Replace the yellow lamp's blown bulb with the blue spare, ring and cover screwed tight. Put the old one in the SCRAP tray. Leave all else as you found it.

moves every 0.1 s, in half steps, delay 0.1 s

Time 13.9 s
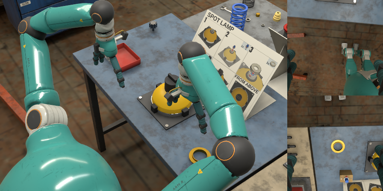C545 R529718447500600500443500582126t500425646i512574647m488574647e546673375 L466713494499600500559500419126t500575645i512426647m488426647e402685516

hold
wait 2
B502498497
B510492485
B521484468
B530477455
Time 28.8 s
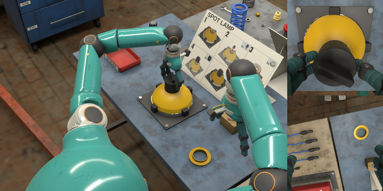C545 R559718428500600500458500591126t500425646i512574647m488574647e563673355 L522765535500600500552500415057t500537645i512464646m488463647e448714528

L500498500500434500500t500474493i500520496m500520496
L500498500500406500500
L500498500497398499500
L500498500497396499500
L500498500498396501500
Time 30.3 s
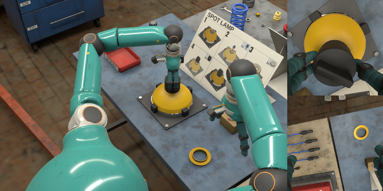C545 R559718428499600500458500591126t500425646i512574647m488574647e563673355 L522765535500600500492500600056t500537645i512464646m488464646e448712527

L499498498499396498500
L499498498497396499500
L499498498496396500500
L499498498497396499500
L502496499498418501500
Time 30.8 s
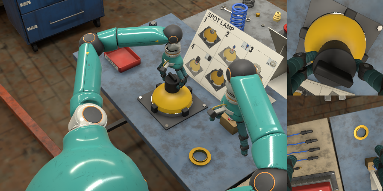C545 R559718428500600500458500591126t500425646i512574647m488574647e563673355 L522765535500600500413500549056t500536645i512464646m488464646e448712527

L502496499500460500500
L500494500499490498500
L500490500
L500490500
L500494500
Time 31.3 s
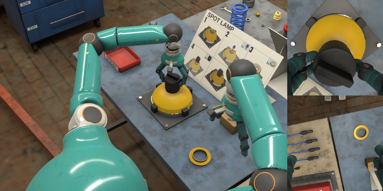C545 R559718428500600500458500591126t500425646i512574647m488574647e563673355 L522763535501600500403501523056t500536645i512464646m488464646e448711527

hold
hold
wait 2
L500494500
L500484500
L500466500500502500500
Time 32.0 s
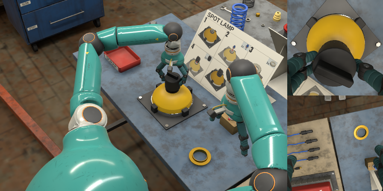C545 R559718428500600500458500591126t500425646i512574647m488574647e563673355 L522762535501600500403501523056t500536645i512464646m488464646e448711527

L503454496500508500500
L509454487500526500500e514486498
L517464474501550502500
L526478461503576501500
L532494451502596499500
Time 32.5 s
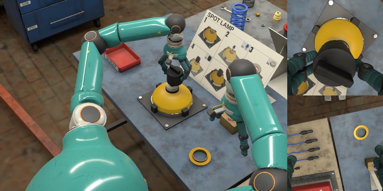C545 R559718428500600500458500591126t500425646i512574647m488574647e563673355 L524751531500600500413500549056t500536645i512464646m488464646e451709527

L537500447500604500500
L535502448501604502500
L533508449502606499500
L532518451502608499500e534510497
L529530458500606500500e528512498
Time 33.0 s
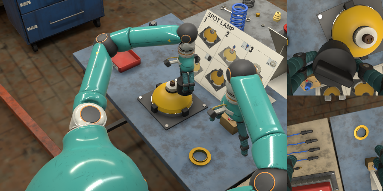C545 R559718428500600500458500591126t500425646i512574647m488574647e563673355 L534752517500600500493500600056t500536645i512464646m488464646e461712527

L528540460500606500500
L526546461500606500500
L524546462502606499500
L525544464501606497500
L525546464501606497500
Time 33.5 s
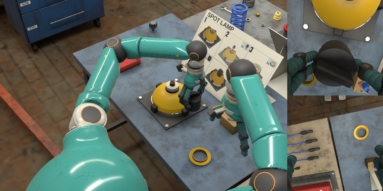C545 R559718428500600500458500591126t500425646i512574647m488574647e563673355 L541764507500600500581500559056t500536645i512464646m488464646e470717526

L523550465502598499500
L518556469502586499500e528524493
L513564481500558500500e513524496
L508568489500532500500e510528498
L505558496499514498500
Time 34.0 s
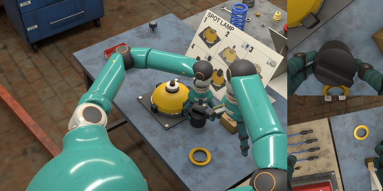C545 R559718428500600500458500591126t500425646i512574647m488574647e563673355 L546779499500600500599500489056t500536645i512464646m488464646e476725524

L499546498
L500524500
L500516500
L500506500
hold
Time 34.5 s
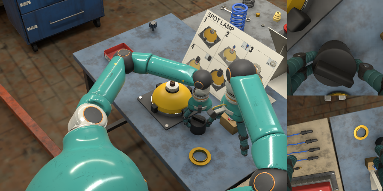C545 R559718428500600500458500591126t500425646i512574647m488574647e563673355 L547788499501600500599499485056t500536645i512464646m488464646e477729524

hold
Lt500481496i500515498m500515498
Lt500493499i500505499m500505499
Lt500501500i500499500m500499500
Lt500502500i500498500m500498500
Lt500503500i500497500m500497500
Lt500504500i500496500m500496500
Lt500505500i500495500m500496500
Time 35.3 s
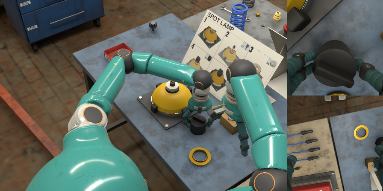C545 R559718428499600500458500591126t500425646i512574647m488574647e563673355 L546788499501600500599499485061t500540645i512462646m488461646e476729524

Lt500503500i500497500
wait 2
L500498500
L500488500
L500476500501504502500
L500454500501518502500
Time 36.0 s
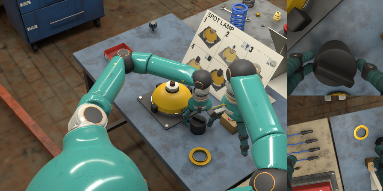C545 R559718428500600500458500591126t500425646i512574647m488574647e563673355 L546787499501600500599499485068t500543645i512458646m488458646e476729525

L497434504500538500500
L490424516502566499500
L481424529502588499500
L471430545500600500500
L461438558500606500500
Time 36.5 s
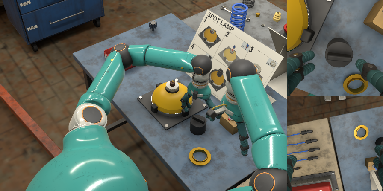C545 R559718428499600500458500591126t500425646i512574647m488574647e563673355 L544770502500600500581500442068t500543645i512458646m488458646e474722525

L456448565502606499500e449472509
L454454566502606499500e448472507
L453466569502604499500e447478505
L452480572503604501500e446484503
L452496572503602501500
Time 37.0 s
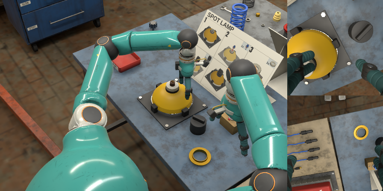C545 R559718428500600500458500591126t500425646i512574647m488574647e563673355 L532757519501600500497500400068t500543645i512458646m488458646e460715527

L455506568503602501500
L465522552502602499500
L478538533502600499500
L490548516503580501500
L496550506501556502500
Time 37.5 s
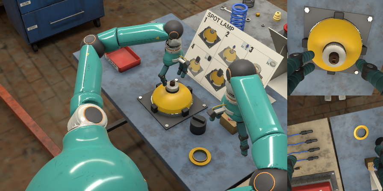C545 R559718428500600500458500591126t500425646i512574647m488574647e563673355 L522760534501600500417500445068t500543645i512458646m488458646e449714528

L501540502500532500500
L500526500
L499512498
L500504500
hold
